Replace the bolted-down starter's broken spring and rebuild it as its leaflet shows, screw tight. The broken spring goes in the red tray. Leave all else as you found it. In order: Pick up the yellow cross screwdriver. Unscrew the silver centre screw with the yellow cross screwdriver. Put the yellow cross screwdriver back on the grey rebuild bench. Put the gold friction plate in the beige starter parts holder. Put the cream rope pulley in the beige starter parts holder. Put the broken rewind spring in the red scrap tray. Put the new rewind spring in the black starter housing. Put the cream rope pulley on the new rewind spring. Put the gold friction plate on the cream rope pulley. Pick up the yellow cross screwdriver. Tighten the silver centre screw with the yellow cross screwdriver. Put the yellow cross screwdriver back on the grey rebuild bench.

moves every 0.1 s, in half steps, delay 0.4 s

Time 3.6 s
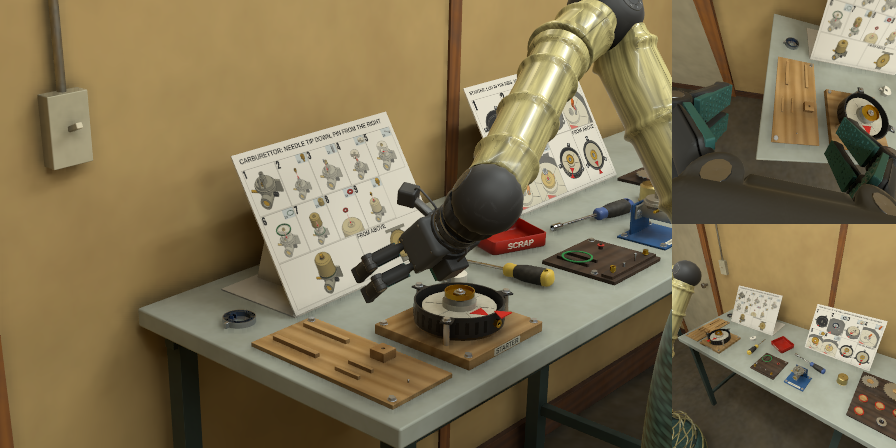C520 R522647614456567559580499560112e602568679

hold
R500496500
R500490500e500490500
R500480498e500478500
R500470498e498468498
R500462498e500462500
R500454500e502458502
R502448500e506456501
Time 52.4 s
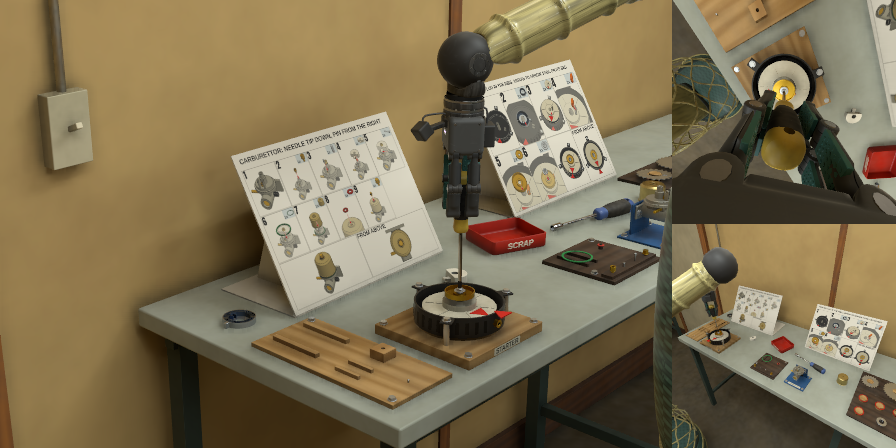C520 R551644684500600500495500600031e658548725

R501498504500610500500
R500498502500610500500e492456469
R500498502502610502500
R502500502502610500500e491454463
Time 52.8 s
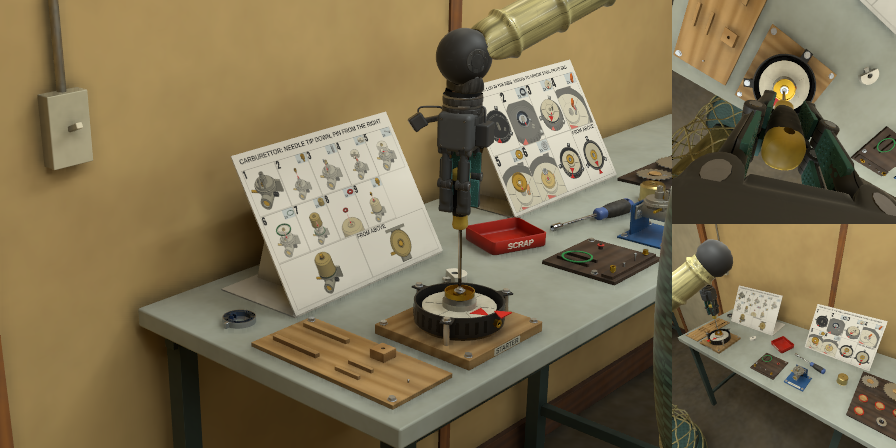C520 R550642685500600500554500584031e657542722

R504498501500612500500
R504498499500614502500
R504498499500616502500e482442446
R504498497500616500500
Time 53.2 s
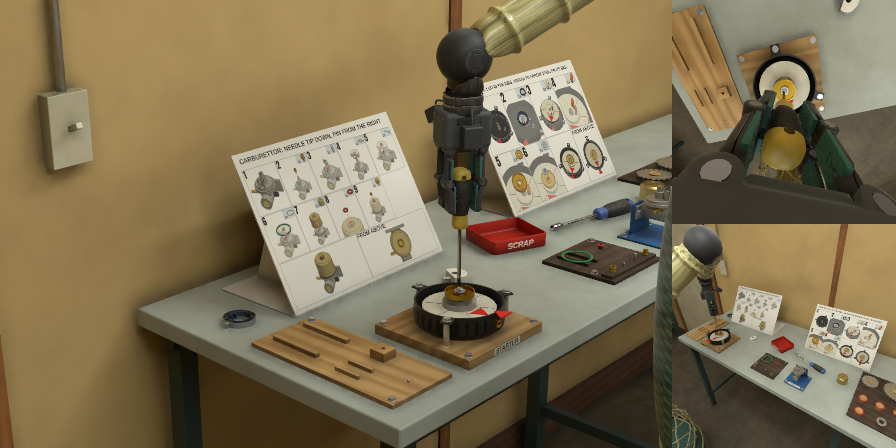C520 R551643686500600501598500517031e655532714

R504498497500614500500
R504500497500614500500e470444428
R503498495500616500500
R503498495500616500500
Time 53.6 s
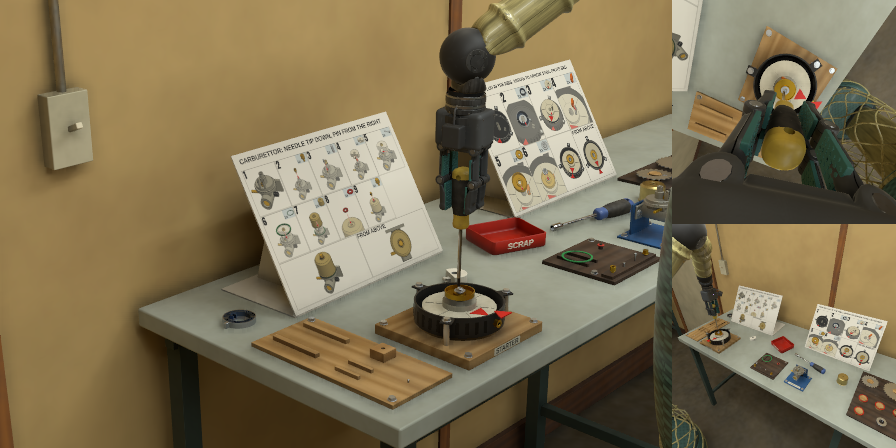C520 R552642686500600500577500437031e652521704

R503498495500616500500e457450411
R501500494500616500500
R501500494500616500500
R499498494500616500500e450468406
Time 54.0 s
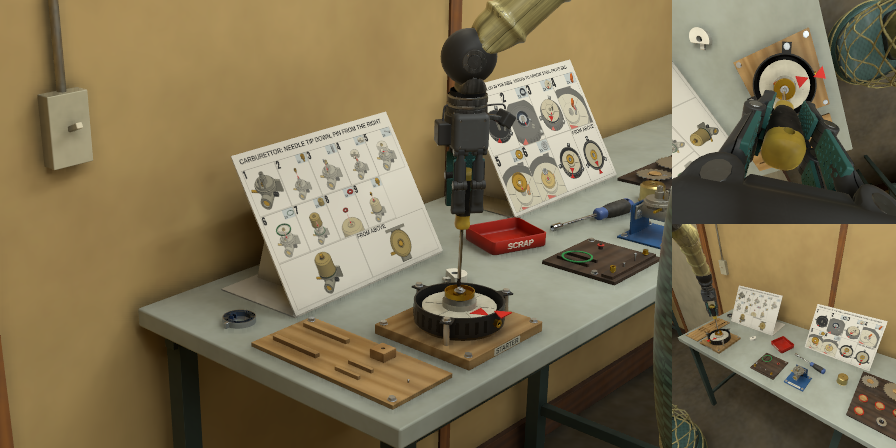C520 R552642686500600500501500400031e646508689

R497498494500614500500
R497500496500614500500
R497500496500588500500
R497500496500542500500
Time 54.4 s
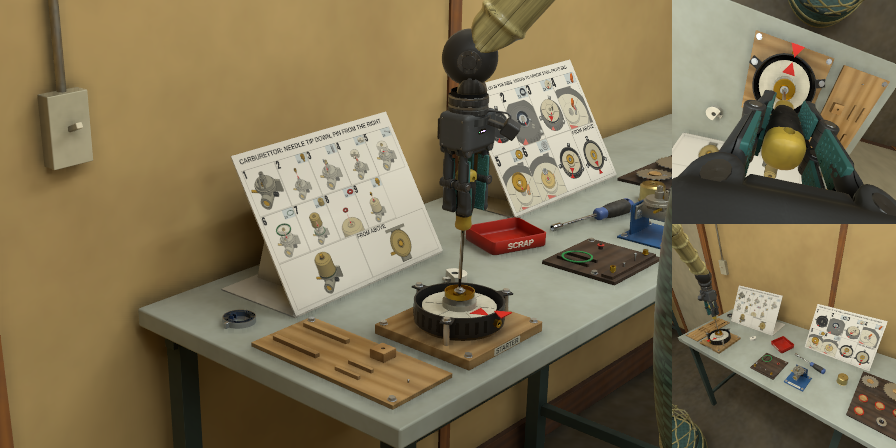C520 R553642685500600500424500435031e635498668

hold
R502500502500500500500
R502498500500500500500
R500498500
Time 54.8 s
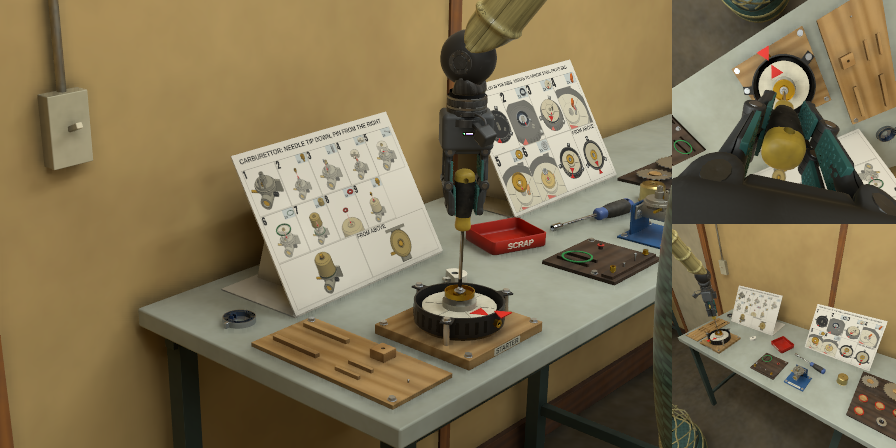C520 R552642684500600500400500501031e624494650

R500498502
R501500504e503502507
R500504502e501502508
R500508500500494500500e498504511
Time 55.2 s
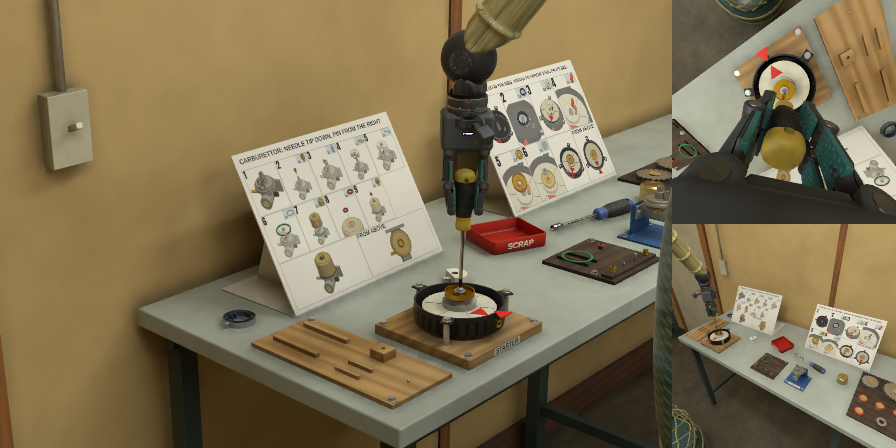C520 R552642684500600500400500503031e624494648

R500512498500482500500e501506516
R500514500500456500500e514510540
R502516502500420500500e532516571
R503516506498396500500
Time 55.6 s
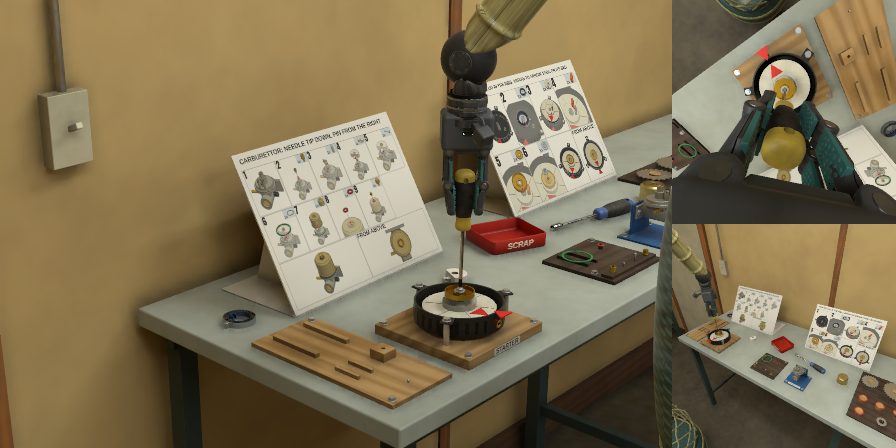C520 R552643685500600500400500502031e624494650

R503516506498388500500
R501516506498388498500
R499514504500388498500e546544603
R499514504498386498500e546552603
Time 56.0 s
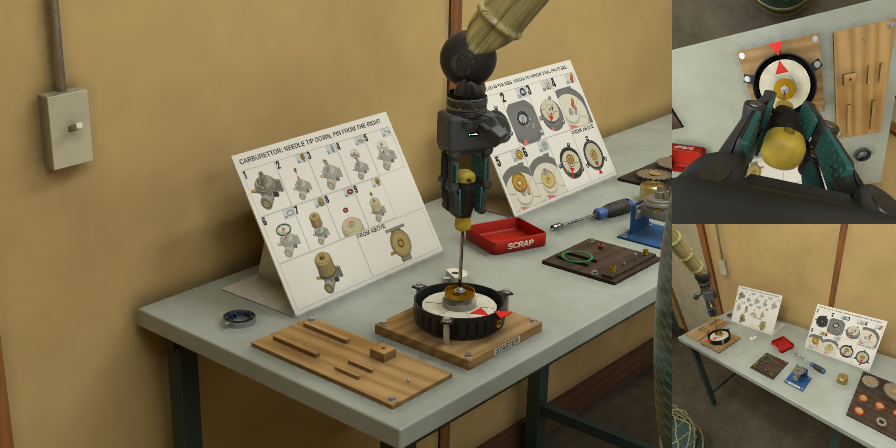C520 R552643685501600501408501460031e628495657

R499514506498386500500e541556598
R499514504498388500500e538560595
R496514503498388498500
R496514503498386498500
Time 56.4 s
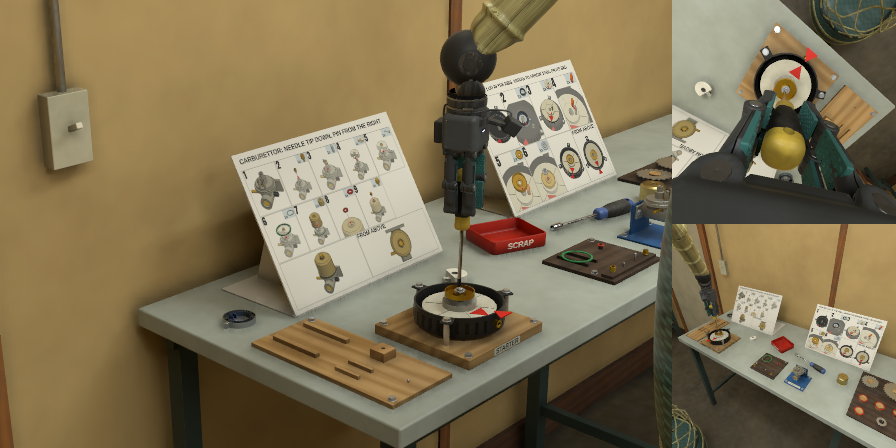C520 R552643685501600502468502405031e638502676

R496514503498386498500
R496514501498386500500e522566571
R496514499500388500500e519566566
R496514499500388498500
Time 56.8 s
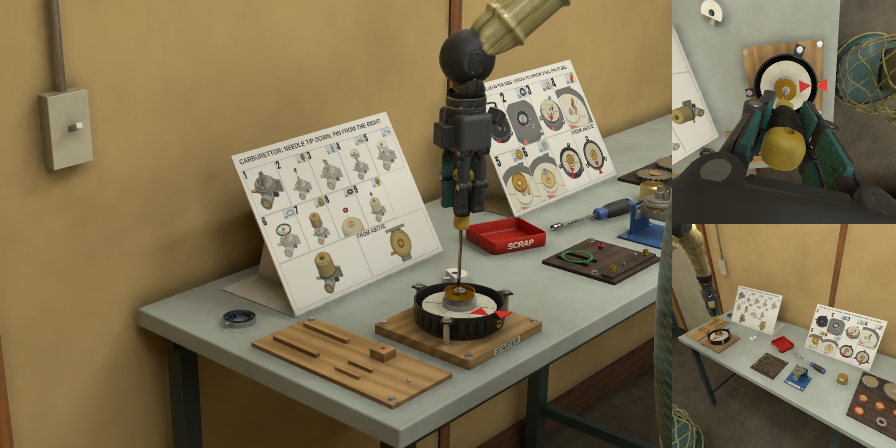C520 R552643686501600501549501413031e647513694

R496512499498386498500
R497512496498386498500e511558547
R499512496500388500500e510556543
R501512496500390500500e507552537
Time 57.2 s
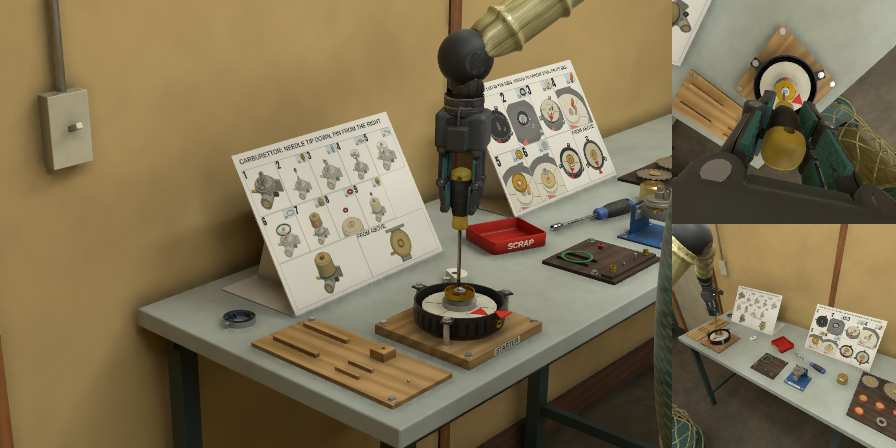C520 R551643686500600501598500478031e653525708

R499508496498390498500e508548533
R501508496500392498500e506544529
R501508496500394498500e505542528
R504508497500410498500
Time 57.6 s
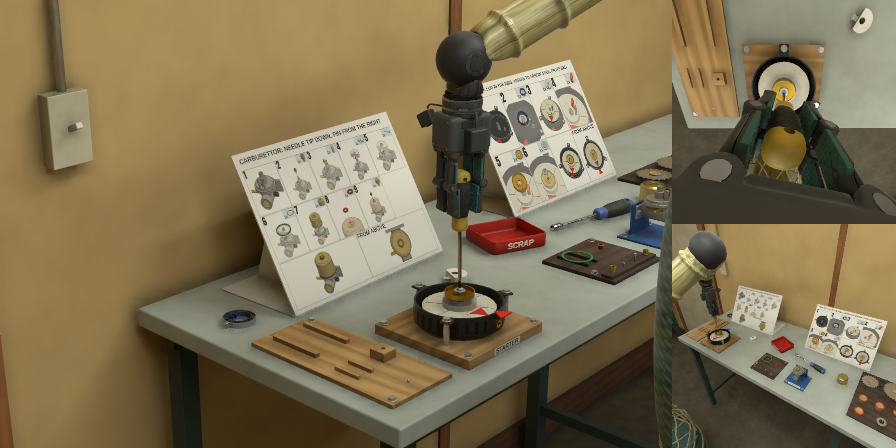C520 R550644686500600501581499558031e655536717

R502506500500450498500
R500506500500484498500
hold
hold
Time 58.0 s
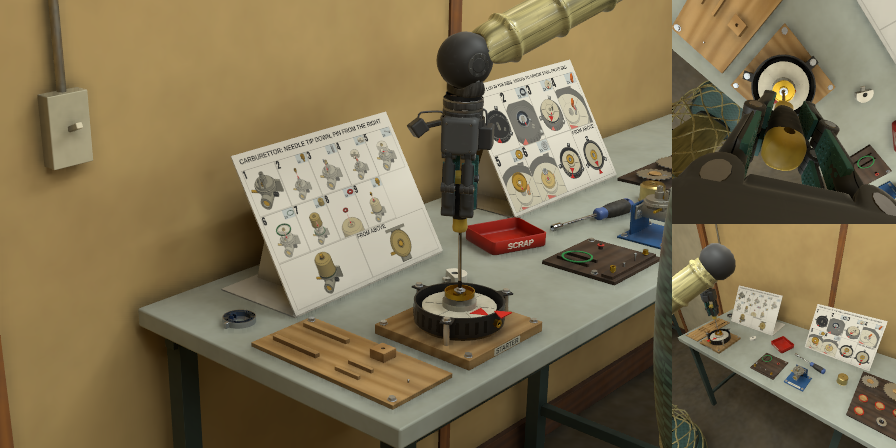C520 R550644685500600501516499599031e657545723

R500498500
R500490498500508500500
R500488500500544500500
R498492500500584500500e494470481
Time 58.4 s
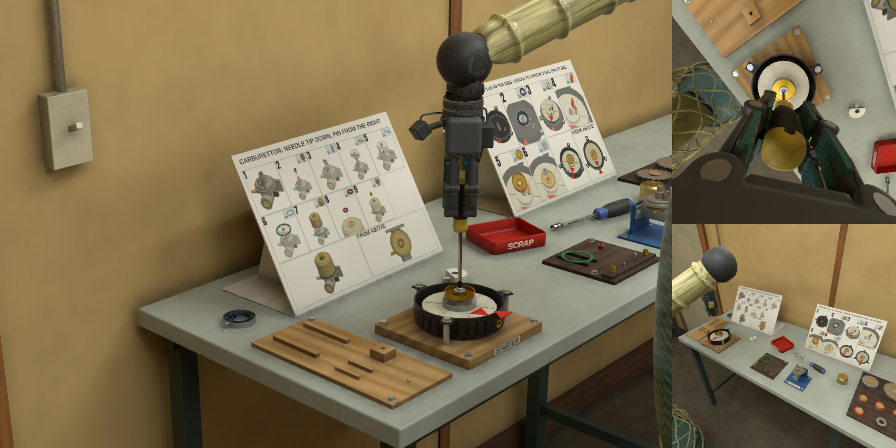C520 R550644685500600500503500600031e657547725

R496496501502604500500e492464477
R498500502500608500500
R501500504500610500500
R503498504500610500500e494456469
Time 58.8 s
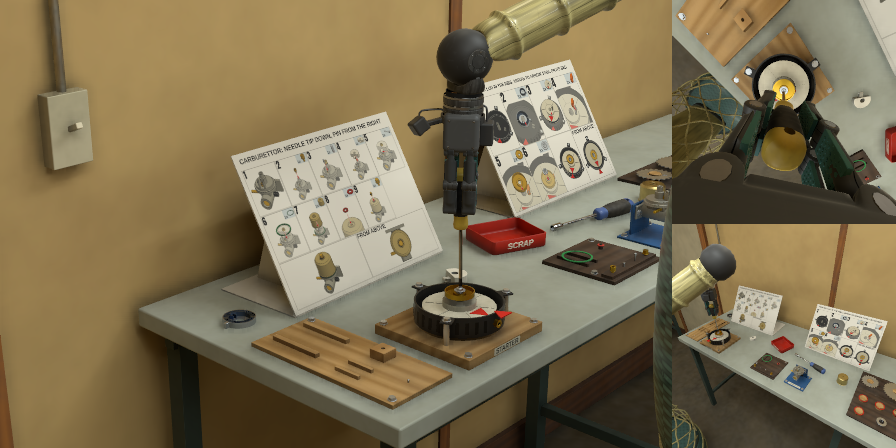C520 R551642685500600500525500597031e657545723

R502498502502610502500
R502498502500610502500e491452461
R504498501500612500500
R504498501500614500500e485448452
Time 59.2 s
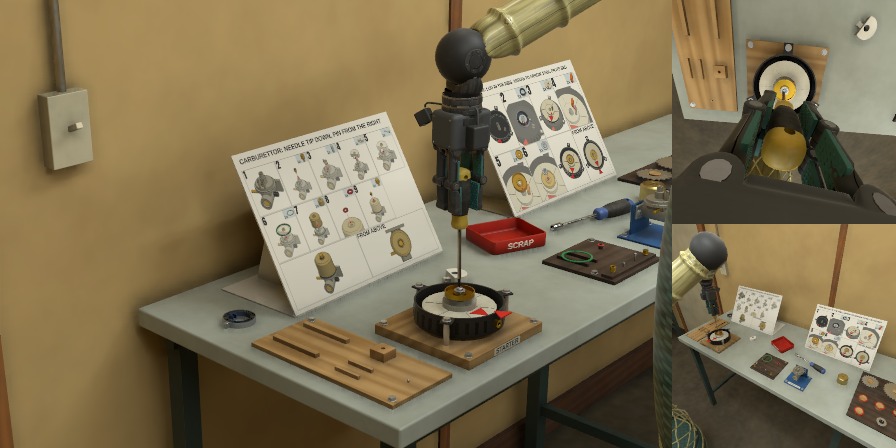C520 R550643686501600500588500548031e656536718

R504500499500614500500
R504500497500614500500
R503498495500616500500e472440430
R503498495500616500500
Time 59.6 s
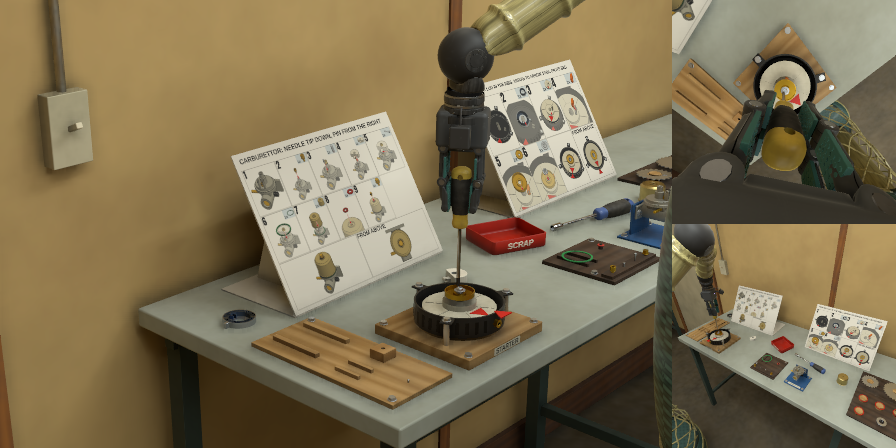C520 R551643686500600500594500467031e654526709

R503498495500616500500
R503498495500616500500e459448414
R501498494500616500500
R501500494500614500500
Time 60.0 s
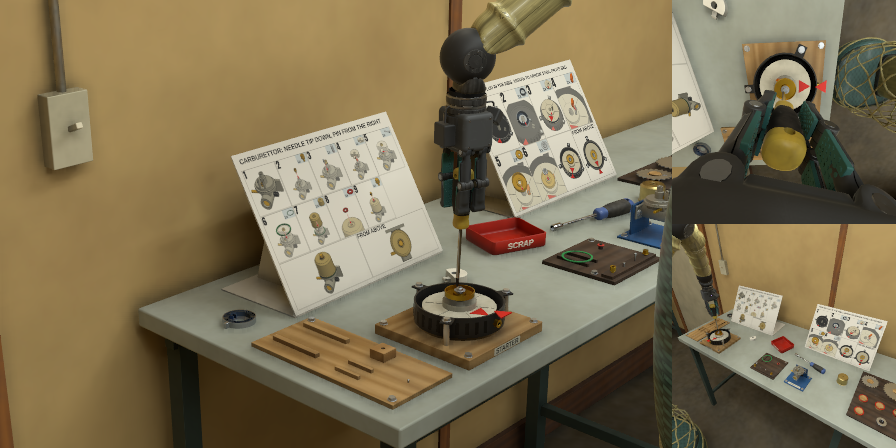C520 R552643686500600500535500406031e649514696

R499500494500614500500e448464406
R497500494500616500500
R497500496500616500500e446478406
R497498496500614500500
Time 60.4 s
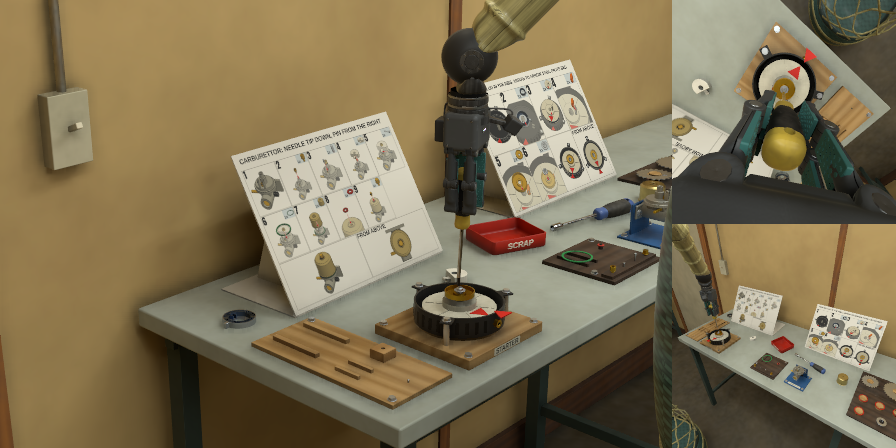C520 R552642685500600500451500413031e640502677

R497498496500588500500
R500498498502542500500
R500500500500510500500
hold
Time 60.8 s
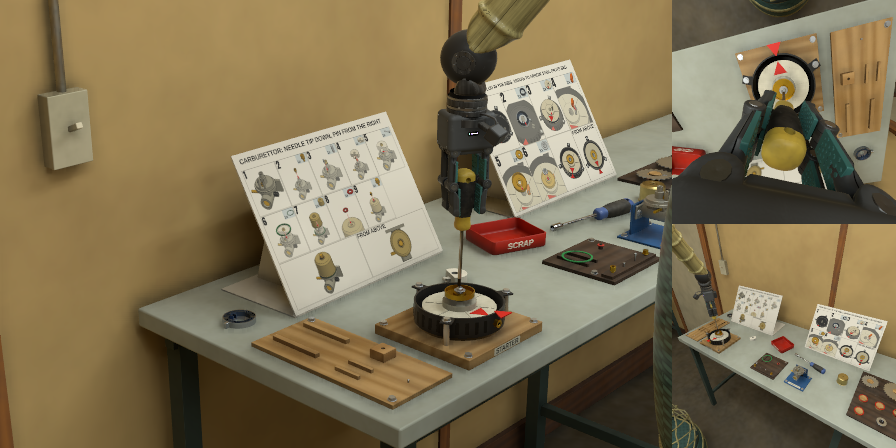C520 R552643684500600500402500482031e629495657

R500500502500500500500
R500500500
R502502498
R502508500500494500500
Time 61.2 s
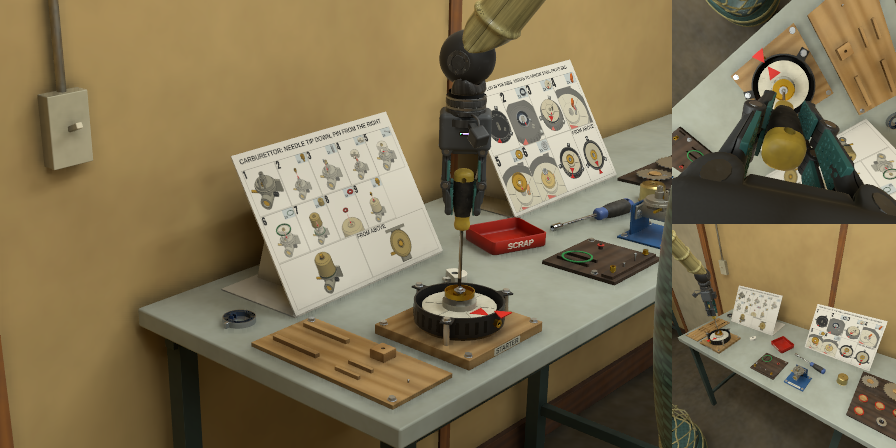C520 R552642684500600500401500511031e623494647

R502512500500482500500
R500510502500454500500e517508546
R502510502500416498500e535514577
R503510504500390498500e546522595
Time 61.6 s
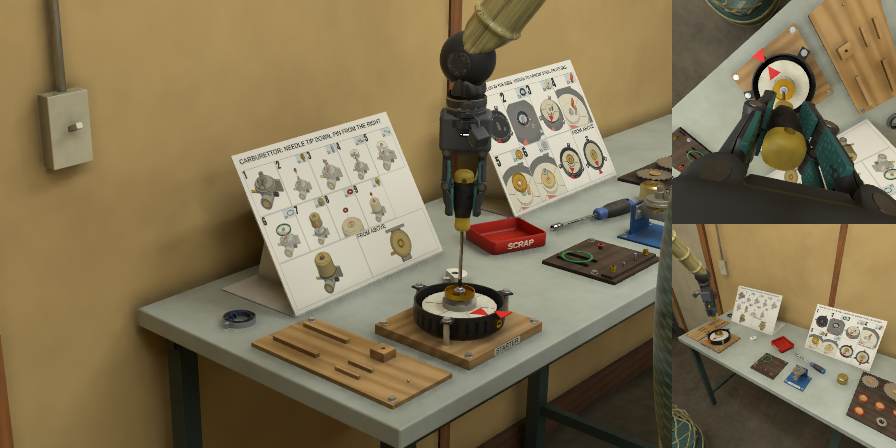C520 R552643684500600501401500511031e622494647

R503510506498382500500e554528604
R503510506498382500500e555536606
R501510504498382500500e552544604
R499510504498380500500e548550603
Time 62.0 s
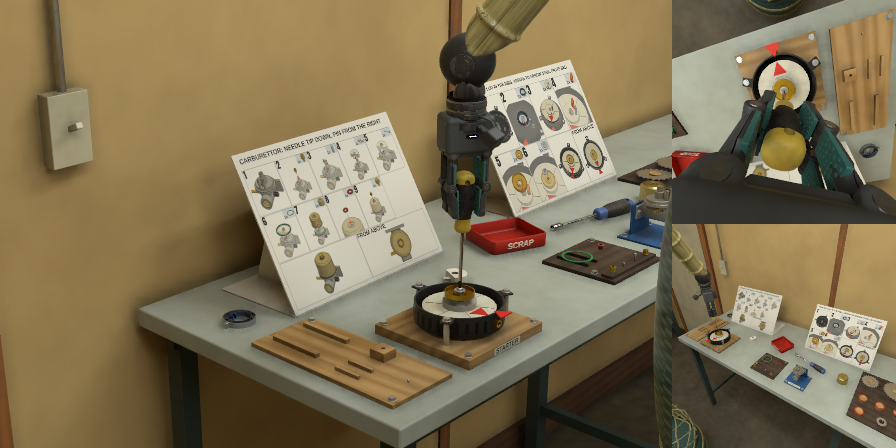C520 R552644684501600501406501466031e626495656

R499508504498380500500e546556603
R497508505498380500500e544562602
R497508505498382498500e538568595
R496508503498382500500e534568585
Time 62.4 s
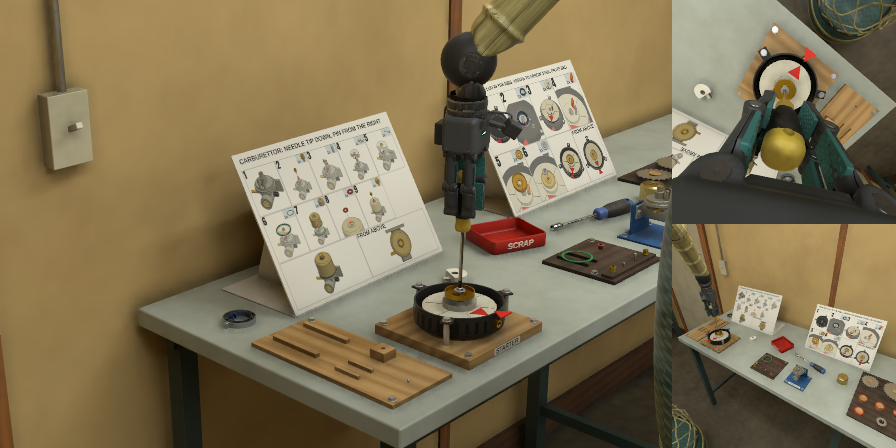C520 R552644685501600501466501406031e638502676

R496508501498380500500e531566576
R496508501500382500500e523566567
R496508501498384500500e520564561
R496508499498386500500e516560554
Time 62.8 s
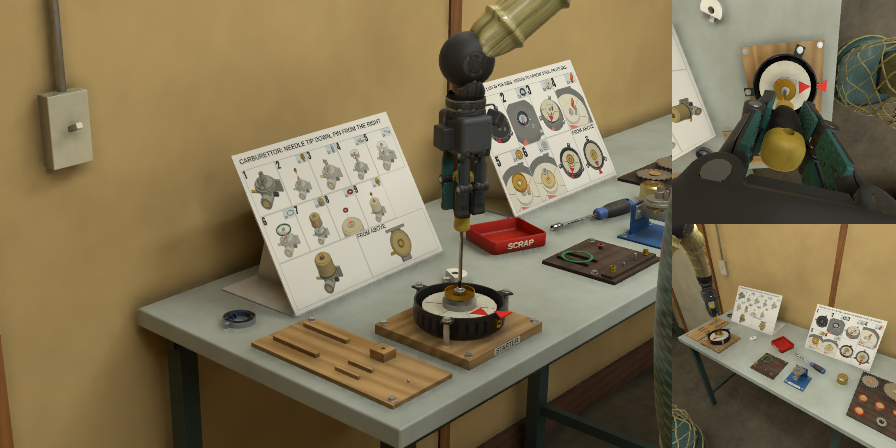C520 R552644686501600501551500414031e647513695

R495508497500386500500e511558549
R495508497500388500500e510556543
R498508498498390498500e509552539
R500508498498392498500e509550535
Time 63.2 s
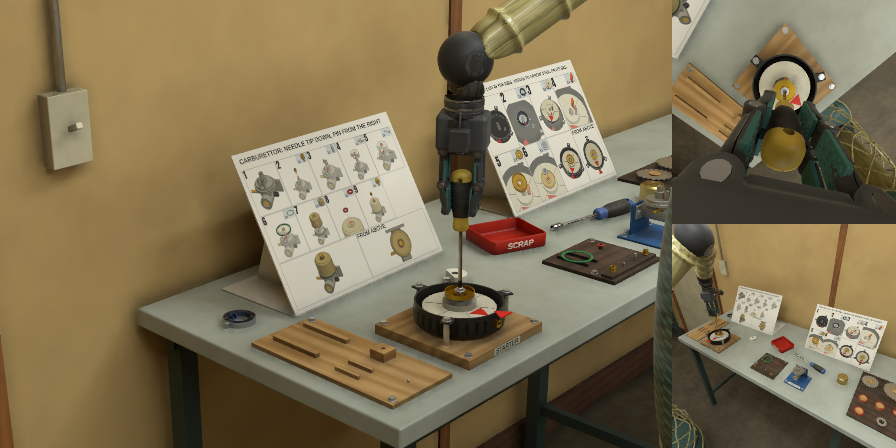C520 R551644686500600501599500484031e653526709

R499506496500392500500e508546531
R501506496500392500500
R502506498500392498500
R502506498500392498500e502540524
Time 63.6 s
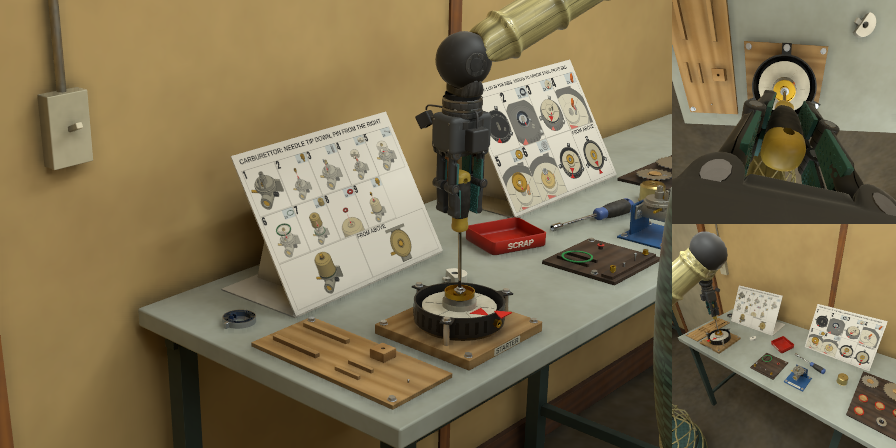C520 R550644685500600500578499562031e655537718

R502506498500422498500
R500506500502466500500
hold
hold
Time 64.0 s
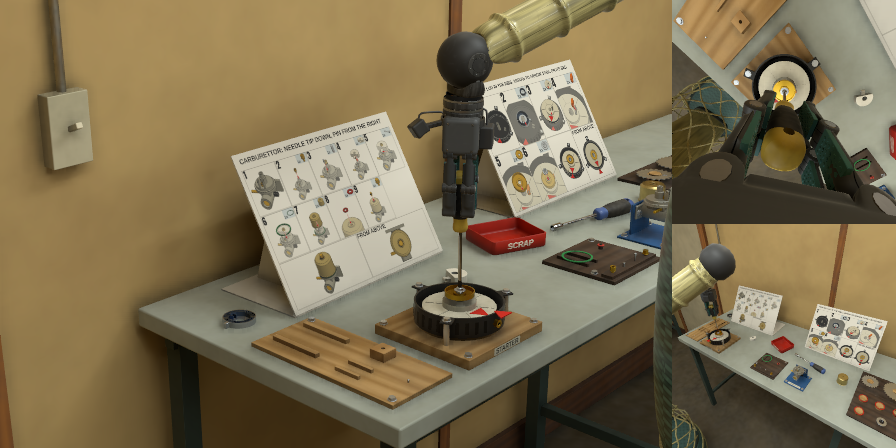C520 R551644684500600500510500600031e657545723

R500498500
R500490500500508500500
R498488500500544500500
R496492501500584500500e495472483
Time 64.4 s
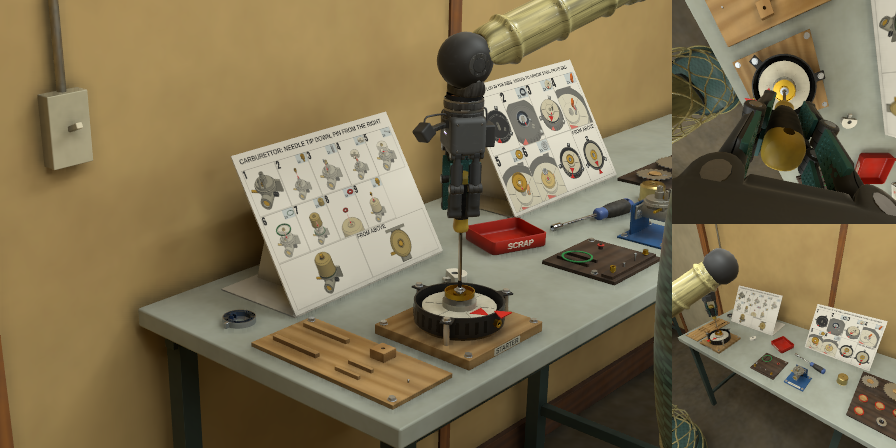C520 R551644684500600500485500599031e657548726

R496498501502604500500e492468479
R496500503502608500500
R499500504500608500500
R499498504500606502500e495460472
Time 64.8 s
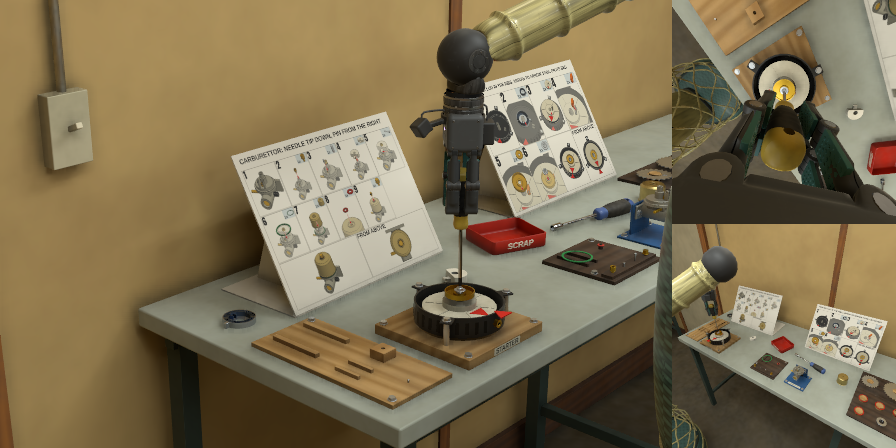C520 R551642684500600500508500600031e657546724

R500498502500606502500
R501498504500608500500
R503498504500608500500e489454463
R502498502500606500500
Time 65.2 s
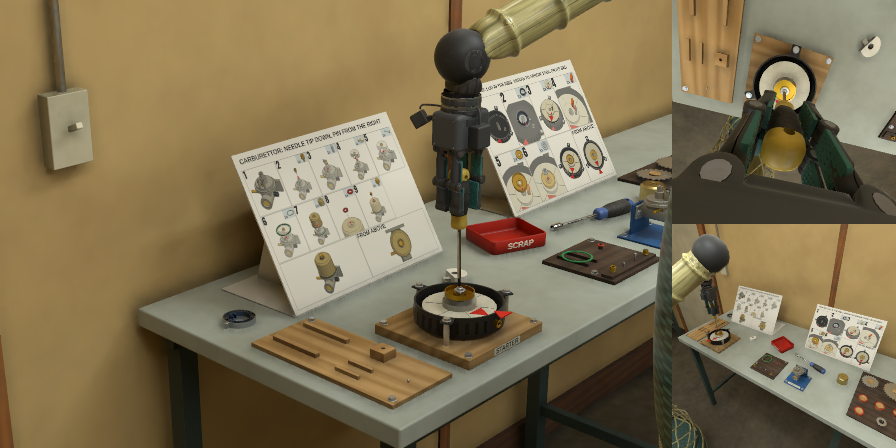C520 R550643685501600500577499563031e655538719

R504500501500606500500
R504498501500608500500e484448450
R504498499502608500500
R506498499500606500500
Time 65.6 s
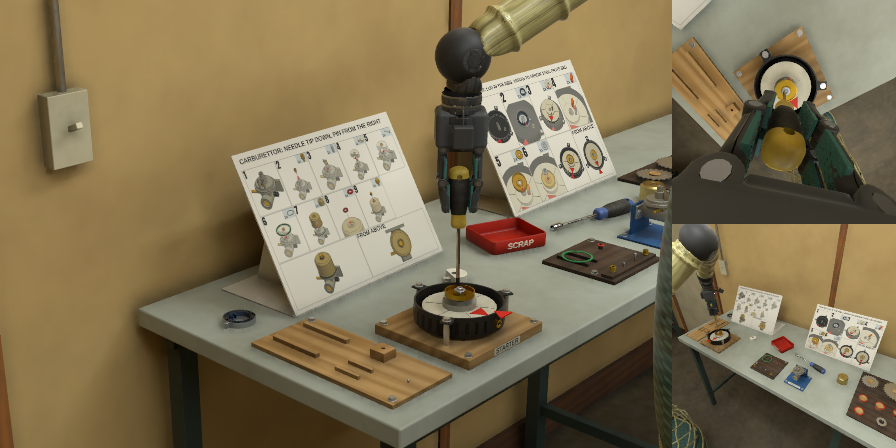C520 R550643686500600500599500488031e654529712

R506498497500606500500e476448435
R504498497500600500500
R502500498502562500500
R500500500502522500500
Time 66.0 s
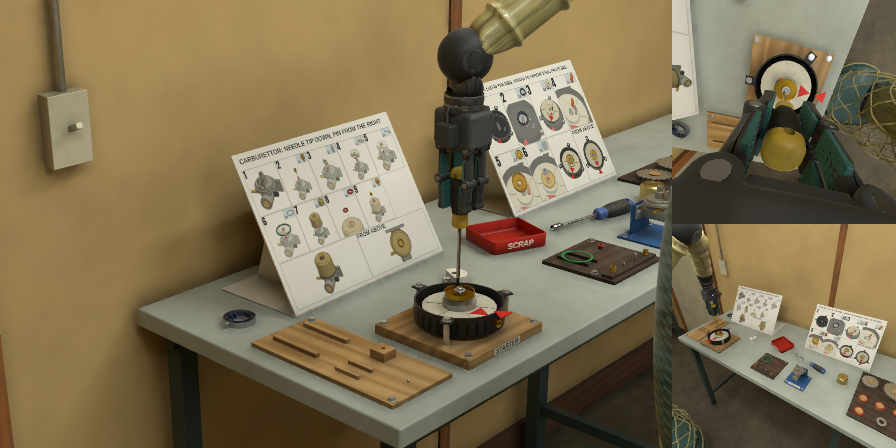C520 R551643687501600500560500420031e650518701

hold
hold
R501498496
R500498492
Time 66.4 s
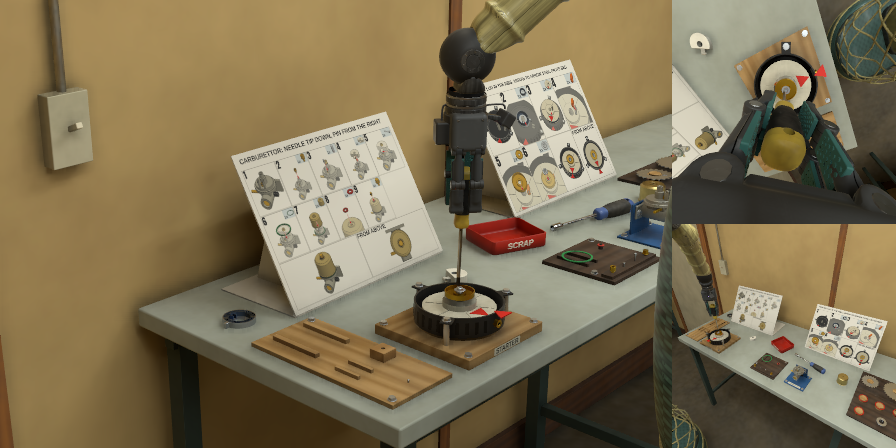C520 R552643686501600501506501400031e645508688

R501502494
R502508498498498500500
R500512500498488500500
R498512500500472500500e505520528
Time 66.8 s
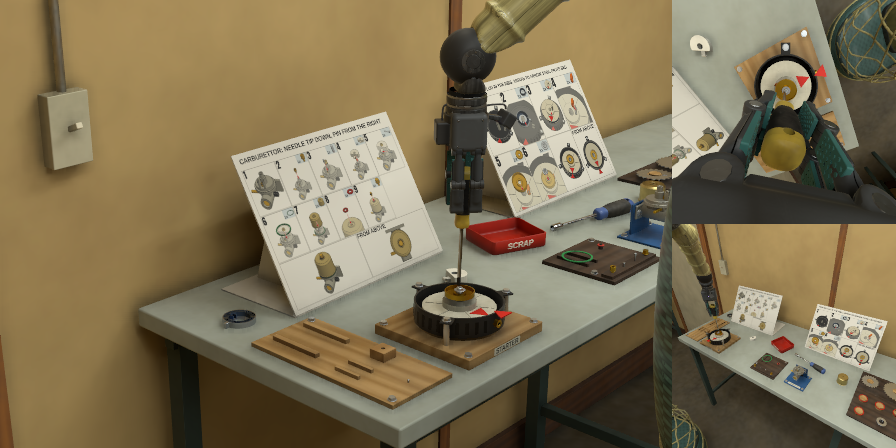C520 R552642686501600501506501400031e645508688

R498510500500438500500e518536550
R496510503500406500500e527552568
R496510503498392500500e528562574
R494510503498388500500e526564570
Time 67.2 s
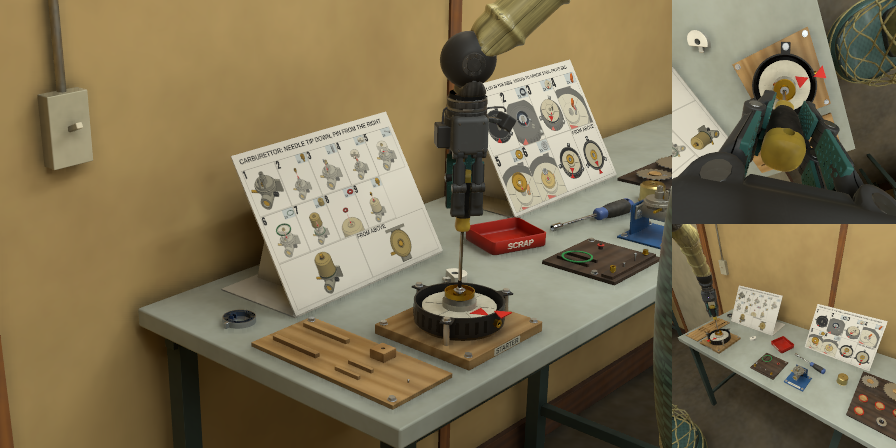C520 R552644686501600500513500401031e645508689

R494510499498388500500e520562563
R494510499500388500500e515560558
R496510499500388500500e514558552
R497510496498386500500e515556548
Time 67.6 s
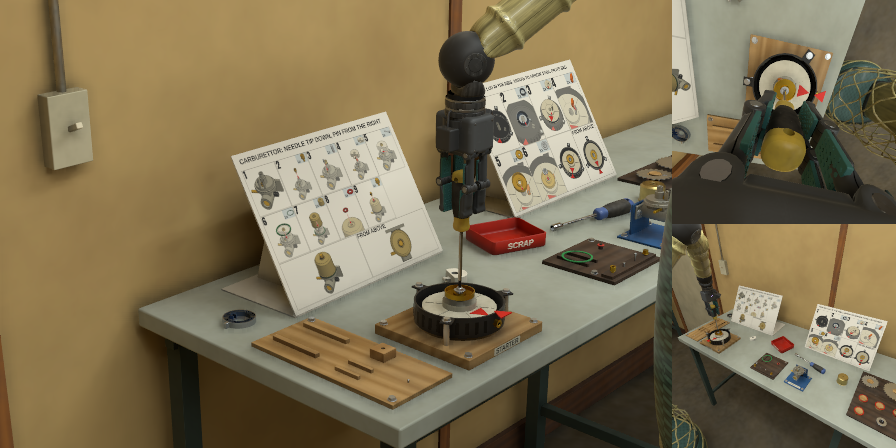C520 R552644686501600501572500431031e649517700

R497508496498386500500e512554542
R497508496498388500500e511552539
R499508494498388500500e511550535
R499508496498396500500e510546531
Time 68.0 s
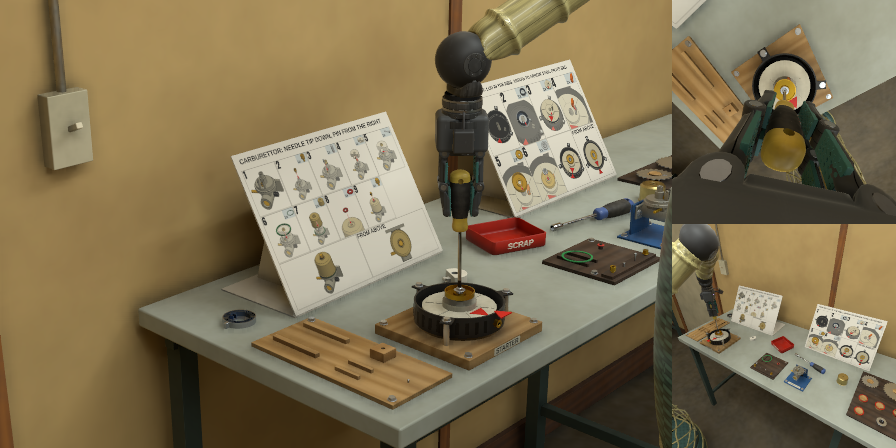C520 R551644685501600501600499508031e653529712

R500508498498434502500e506532521
R500508498498476502500
hold
hold
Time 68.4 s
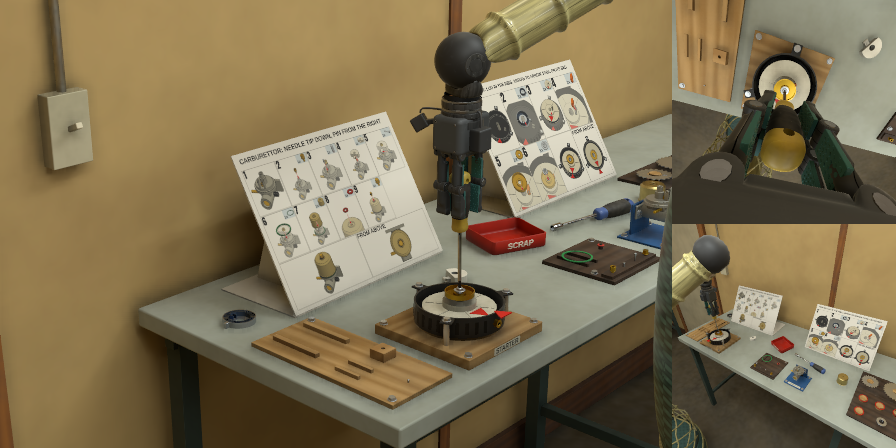C520 R550644684501600501561498579031e655539719

R500494500
R500478502
R502462510498512502500
R505460517501528506500
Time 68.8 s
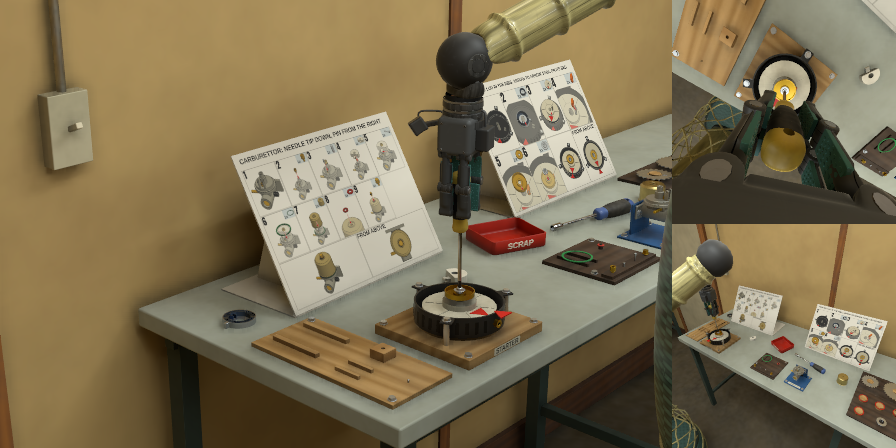C520 R550644684501600501545498589031e656542722

R510470531501546508500e540488495
R512480542504558509500e544490496
R513486548504562511500
R515486546504564511500
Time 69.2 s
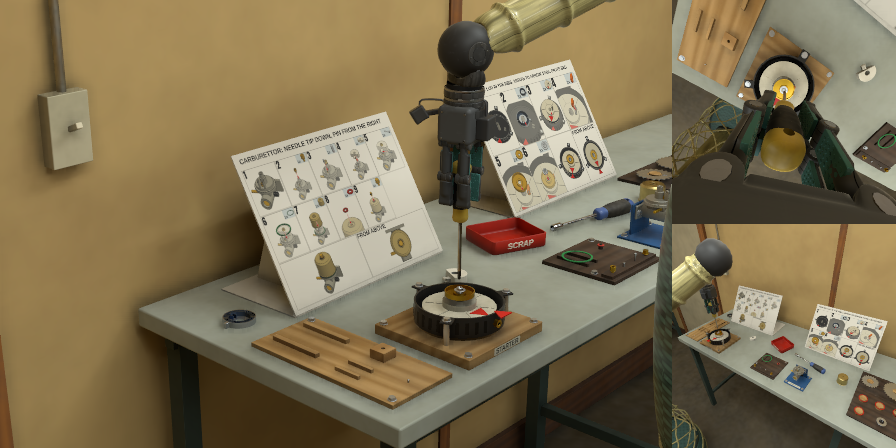C520 R551639686499600500551500586031e658541721

R514486544502564512500
R512488544503564514500
R513492546501564514500e537494493
R515496548499562514500
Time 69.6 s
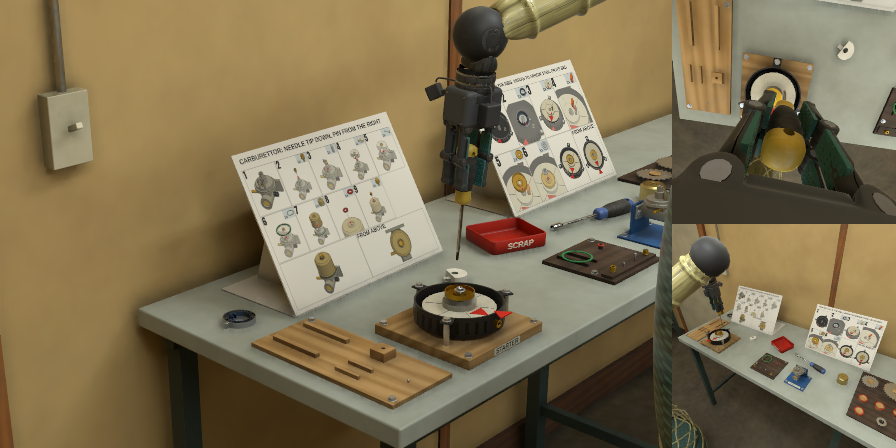C520 R553635695492600504582504557031e667538720

R515498548497562517500
R512498544497562517500
R512496544495562517500e533496494
R512498544495562519500e534502496
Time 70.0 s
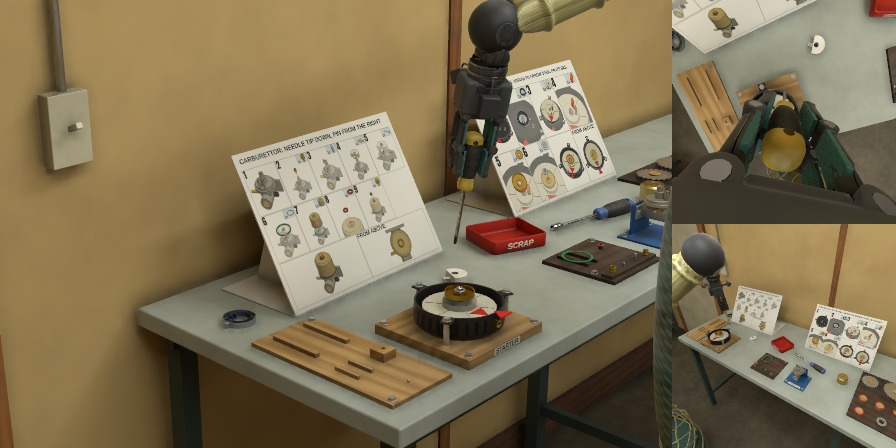C520 R556633705486598510598513513031e676535718

R515500546494562520500e532502496
R515500546494562520500e530500496
R513496546492562522500
R514498544490560522500
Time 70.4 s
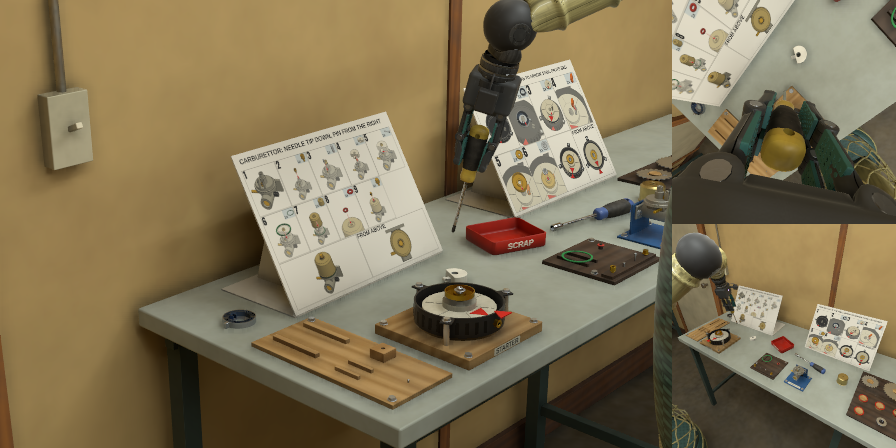C520 R559632715479597515591525466031e683535716

R515498546488560523500
R515500546488560525500e528510499
R513506546488560525500e529514503
R513514546488558525500e523516504
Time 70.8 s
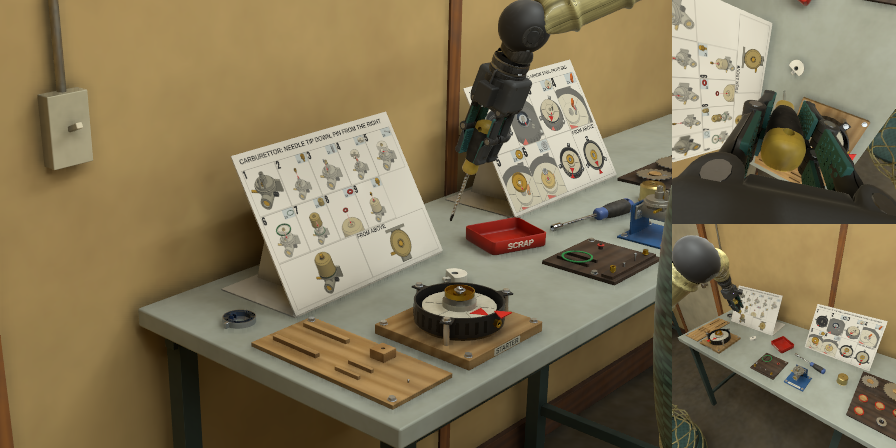C520 R563632726472594521561534428031e690535716

R513524546486558525500
R513530546483558528500
R513538546483556530500e525534516
R515544546483556530500e524542520
